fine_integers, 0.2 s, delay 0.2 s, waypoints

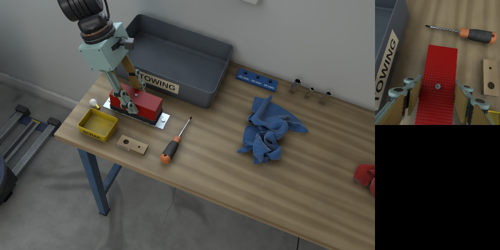R 786 370 64, 42 1 -91, 3 -100 0, 58. Camera 1084 -180 825, -12 57 -81, 92 37 12
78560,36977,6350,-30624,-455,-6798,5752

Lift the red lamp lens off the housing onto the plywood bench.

78520,36992,6983,-30643,-315,-6802,5346
